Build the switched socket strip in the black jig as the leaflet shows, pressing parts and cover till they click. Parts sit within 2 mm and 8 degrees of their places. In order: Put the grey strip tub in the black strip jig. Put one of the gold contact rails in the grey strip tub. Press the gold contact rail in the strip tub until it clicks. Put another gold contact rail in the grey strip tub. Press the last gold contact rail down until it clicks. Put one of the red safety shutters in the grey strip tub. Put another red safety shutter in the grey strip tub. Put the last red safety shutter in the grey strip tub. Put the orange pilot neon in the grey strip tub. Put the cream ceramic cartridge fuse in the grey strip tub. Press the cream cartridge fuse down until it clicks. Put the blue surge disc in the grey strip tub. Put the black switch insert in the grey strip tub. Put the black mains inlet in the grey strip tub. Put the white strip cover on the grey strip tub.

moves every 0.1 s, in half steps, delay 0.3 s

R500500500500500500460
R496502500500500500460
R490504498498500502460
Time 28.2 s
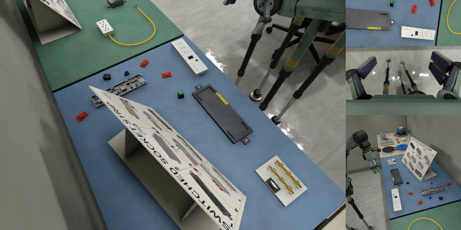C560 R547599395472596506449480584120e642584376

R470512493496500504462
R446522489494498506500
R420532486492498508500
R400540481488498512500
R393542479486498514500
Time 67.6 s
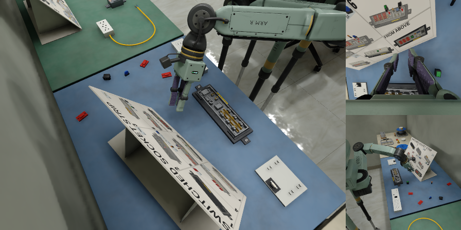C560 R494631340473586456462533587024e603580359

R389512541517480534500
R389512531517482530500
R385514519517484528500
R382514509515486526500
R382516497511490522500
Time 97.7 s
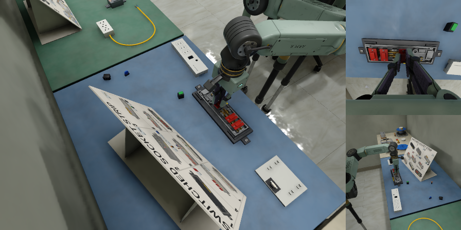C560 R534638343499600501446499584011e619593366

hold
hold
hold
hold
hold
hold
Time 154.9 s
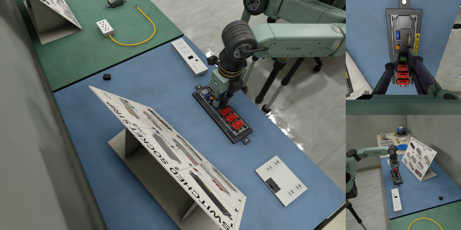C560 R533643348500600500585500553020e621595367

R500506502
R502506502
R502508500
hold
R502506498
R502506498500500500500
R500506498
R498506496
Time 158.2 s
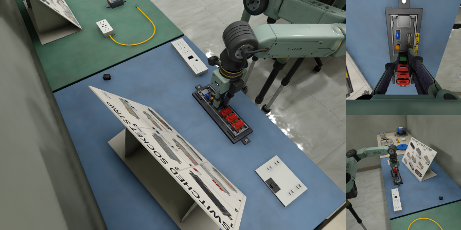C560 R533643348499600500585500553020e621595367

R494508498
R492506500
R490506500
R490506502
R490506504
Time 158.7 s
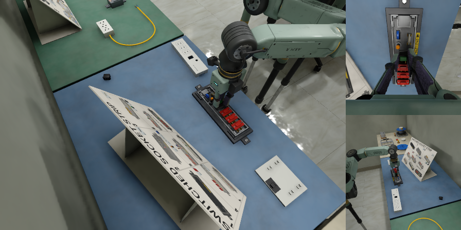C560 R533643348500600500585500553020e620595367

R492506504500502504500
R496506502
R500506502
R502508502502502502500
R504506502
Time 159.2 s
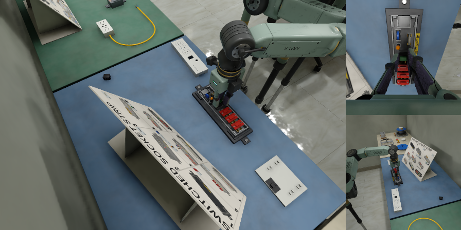C560 R533643348501600499585499553020e620594366

R504506502502502500500
R504508500
hold
R502506500
R502506502
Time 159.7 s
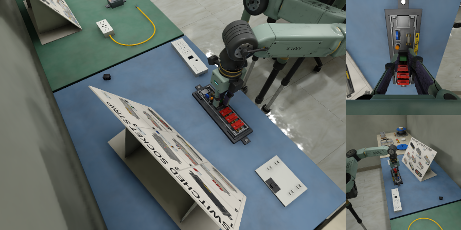C560 R533643348499600500586501551020e621595367

R504506504
R506508504
hold
R506506504
R508506504
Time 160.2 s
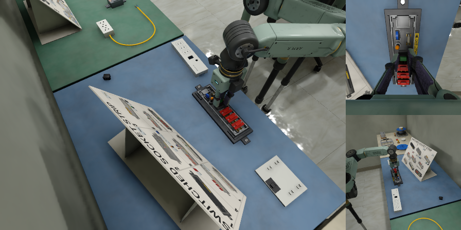C560 R533643348499600499586501551020e622595367

R510506504
hold
R506508502502500498500
R502508500500500498500
R500510500500500500500
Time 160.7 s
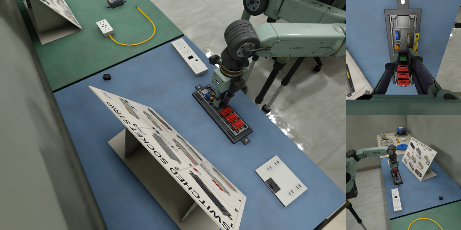C560 R534643348498600499586503551020e622595368

R502512500500500502500
R500512500500498502500
R500500500500500500500
hold
hold
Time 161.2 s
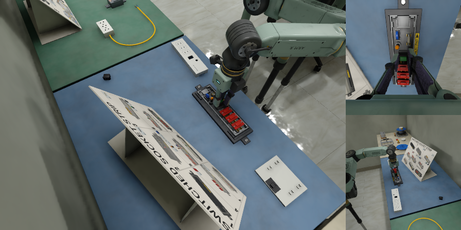C560 R534643348496600498586504552020e623596368

R500502500
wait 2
R500506500
R500510500
R500514500
R498518500
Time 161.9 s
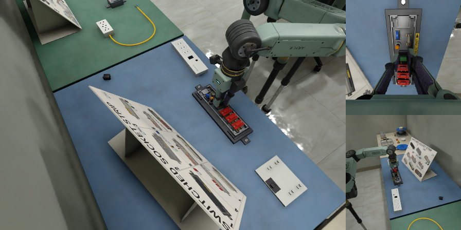C560 R534643348496600499586504552020e623596368

R498522500
R500524500
R500526500
hold
R500516500
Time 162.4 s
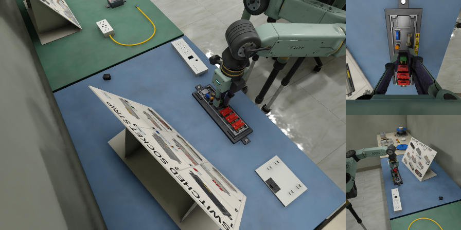C560 R534643348496600498586504552020e623596368

R500506500
R500504500
hold
hold
R500500500500500500500
hold
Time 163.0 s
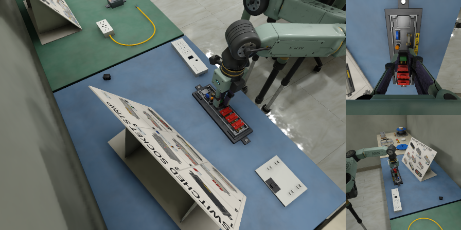C560 R534643348497600498586504552020e623596368

hold
hold
R500500500500500500510
R500500500500500500509
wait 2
R500498500
R500490500
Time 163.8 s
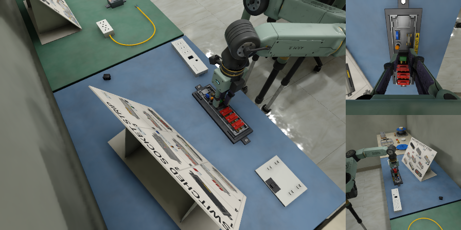C560 R534643348497600498586504552027e623595368

R500478500500502502500
R500462500496510502500
R500454498488522504500
R500464498474540505500
R500484496466554505503
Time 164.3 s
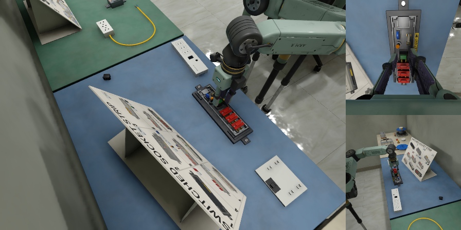C560 R534640348496600498586504550029e623595368

R498492496458564503500
R498492496456564499500
R498494498458558495500
R498496498466546495500
R500498500478528495500
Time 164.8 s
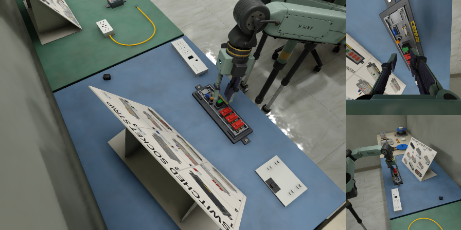C560 R533633347487596474599515506032e628594371

R500498500488514498500
hold
hold
hold
B501503500
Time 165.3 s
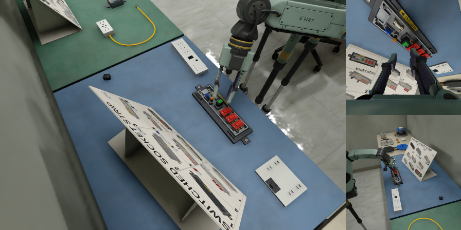C560 R533632347480588458596509474032e634595375

B504510500
B508519500
B512527500
B515533500
B516536501
B516538501
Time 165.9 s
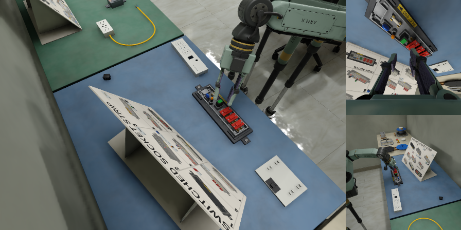C560 R534632343480588458596509474032e635595371

B515536500
B514532500
B512527500
B508519501
B504511500
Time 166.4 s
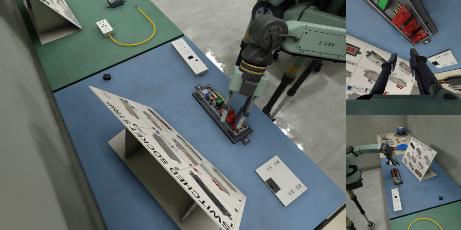C560 R537632323480588458596509474032e638595351

hold
hold
hold
hold
hold
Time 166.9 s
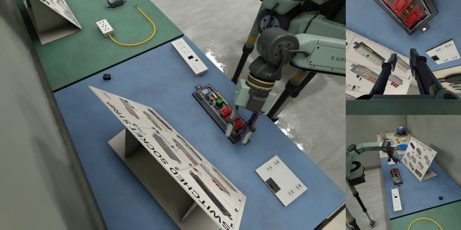C560 R539632313480589458596510474032e640595342

hold
R494500504500502500500
R484502512500506500500
R461504529500514498500
R437504544502522496500
R414506560502528496500
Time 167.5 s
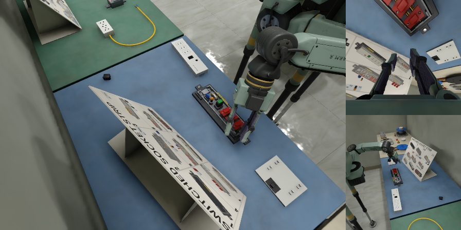C560 R538632314480588458596509473032e640595342

R400508569500534496500
R398508571498536496500
R394506575500538498500
R394508575500536498500
R396508573498536500500
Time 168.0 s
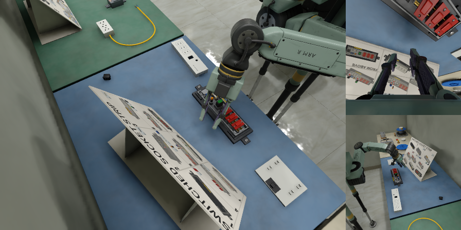C560 R518634328474589464587506452032e625592333

R398508573498536502500
R394506573498536502500e390504487
R394508573496536502500e390506493
R396508573496536502500e392506501
R396508573494536504500
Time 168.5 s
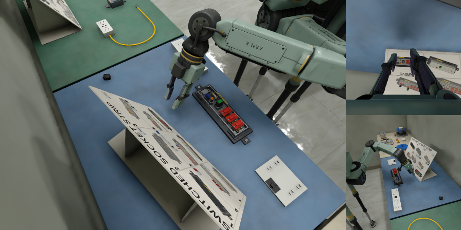C560 R491636348465589473567504426032e597589326

R396506573494536504500
R396508571494536504500
R396508571494536506500
R396508571492536508500
R398506569492534508500
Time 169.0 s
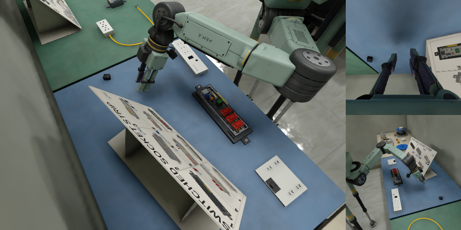C560 R463638367456588481540501408032e568589327

R406506564492532506500
R423506554492526506500e435514532
R449504535496516506500e459514521
R472502517498508504500e482508510
R490500504500504502500e494508502
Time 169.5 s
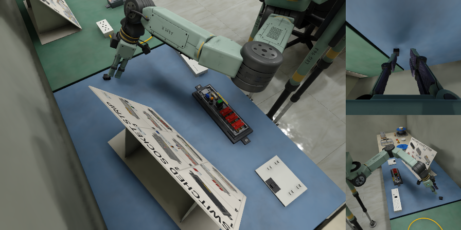C560 R438640385449585490511495401032e543591336

Re498506500
hold
hold
hold
R498500498500500498500
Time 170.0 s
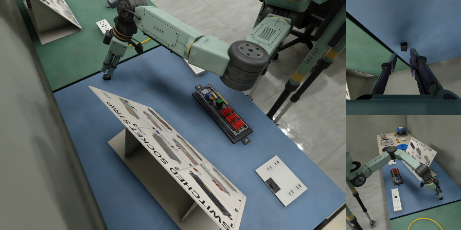C560 R432640389447584492505494400032e537593339

R496502498500500492500
R492506498503500478500
R488512496505500464500
R482516496507502450500
R480520495507502446500
R480524497507502450500
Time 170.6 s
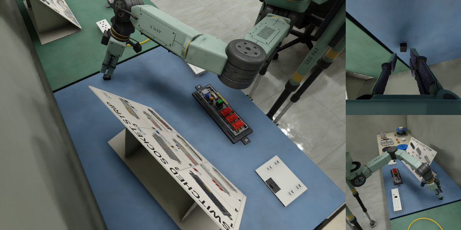C560 R432641388452588492505494400032e535593341

R486530498505500460500
R492528498503500474500
R496522498500500486500
R498512498500500496500
R498506500500500500477
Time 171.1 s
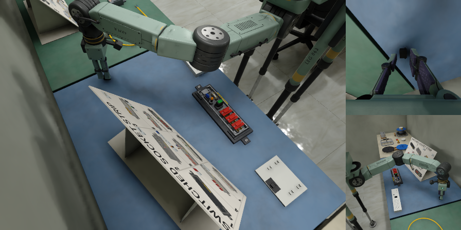C560 R427647387494600499502499400032e516595358

hold
R500500500
hold
hold
hold
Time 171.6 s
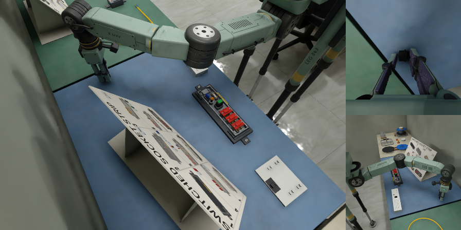C560 R427650387500600500502500400028e513597362

hold
hold
hold
hold
hold
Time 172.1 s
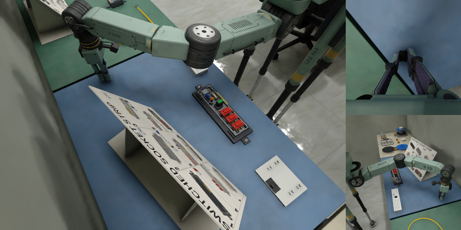C560 R427650387500600500502500400019e513597362

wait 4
R500500502
hold
hold
hold
R502490500
R504476498500496500500
R516458494500482500500
R530452493500466500500
R548464489500446500500
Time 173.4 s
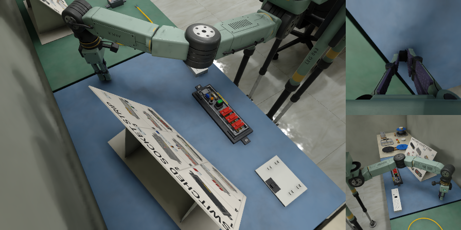C560 R427649387500600500502500400019e513597362

R564482486502430498500
R572494482502422498500
R576494482502418498500
R576494482502418498500
R576496482502416498500
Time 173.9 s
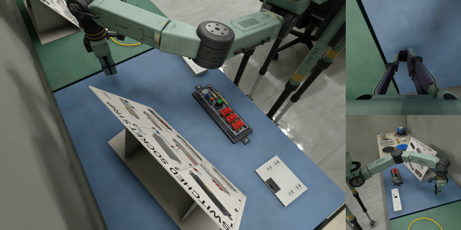C560 R436640385499600500538500407019e521591354

R576496482500416498500
R576496482500416498500
R576494482502416498500
R576494482502416498500
R576494482502416498500e567498468
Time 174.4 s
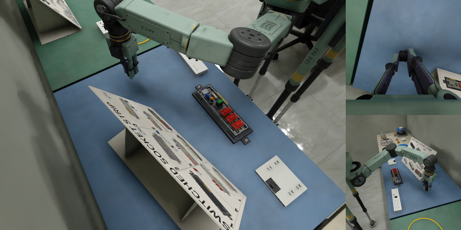C560 R456639381499600500590501457019e538585341

R574496482500418498500e565504470
R574498482500416498500e569502474
R574496482500418498500e569506476
R574494484502418498500e568500482
R576494482502416498500e576490486
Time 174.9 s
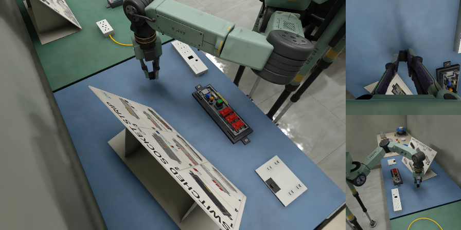C560 R476638376499600500595501531019e556581333

R576494482500416498500e574502486
R574494482500418498500e574504490
R572496482500418498500
R574496482500418498500e580494500
R574494484500418498500e580508498
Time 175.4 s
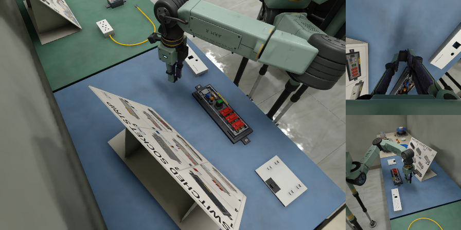C560 R496636371499600500548500588019e576581328

R572496482502420498500e582500506
R564500484500428498500e580486514
R552506487500442498500
R532522493500464498500
R516534496500482500500
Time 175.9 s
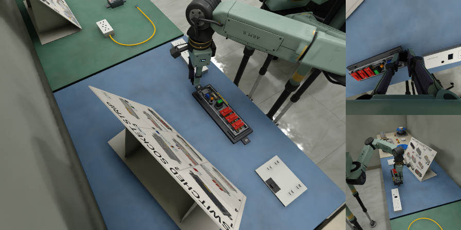C560 R515635367500600500476500597019e597580329

R506534498500492500500
R502522500
R500510500
hold
hold
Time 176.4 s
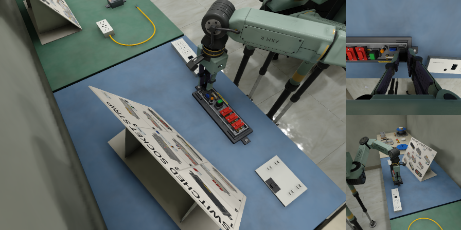C560 R523641365500600500448500585019e607580331

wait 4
R500502500
R500504500
R500506500500502500500
R500506500
R500506500
R500506502
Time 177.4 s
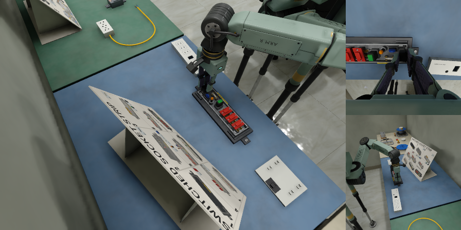C560 R523642365500600500448500585019e607580330

R500506502
R500508500
hold
hold
hold
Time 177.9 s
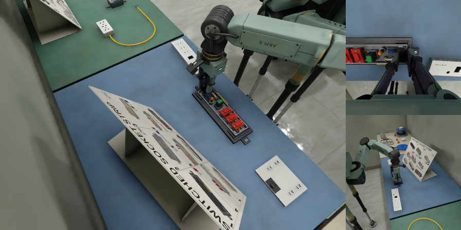C560 R523644365500600500448500586019e606581330

R500504500
R500510500
R500512500
R500512500
R500516500
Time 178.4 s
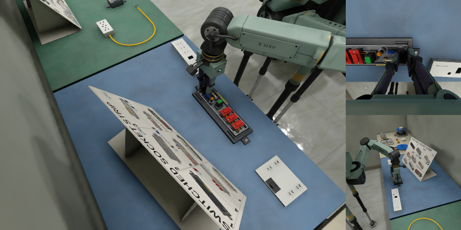C560 R523645365500600500448500586019e606581330

R500520500
R500522500
R500518500
R500510500
R500502500
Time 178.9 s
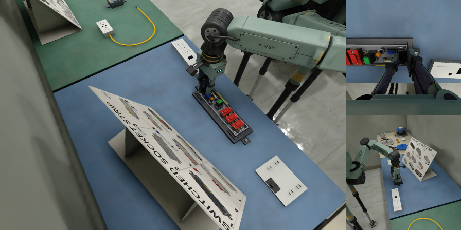C560 R523646365500600500448500586019e606582330

R500500500
hold
hold
R500500500500500500510
R502500500500500500507
hold
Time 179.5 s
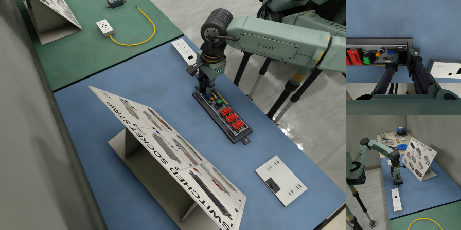C560 R523646365500600500448500586019e606582330

R500500500
R500494500
R500486500
R500470502500502500500
R498454504500504500500
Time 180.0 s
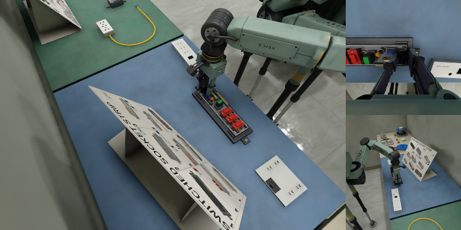C560 R523646365500600500448500586026e607582330

R496454516500516500500
R491474534500536502500
R485492556500554504540
R482502572500568504540
R482504578498576504540
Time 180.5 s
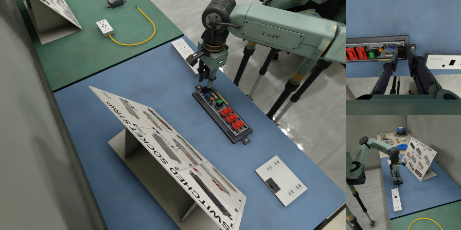C560 R523637367500600500455500589026e606579331

R480504578498580504540
R480506580498580504536
R480506582498580504500
R480506580496578504500
R480504578496578504500
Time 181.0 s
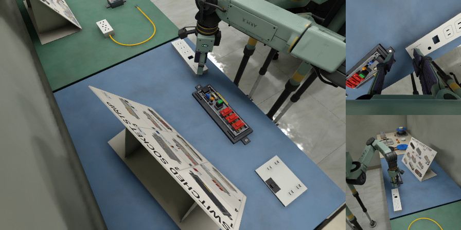C560 R518637386496600500519501598053e591582328

R482504574496574504500
R484504566498566504500
R489504550498548504500
R493502530498528504500
R498500512500512502500
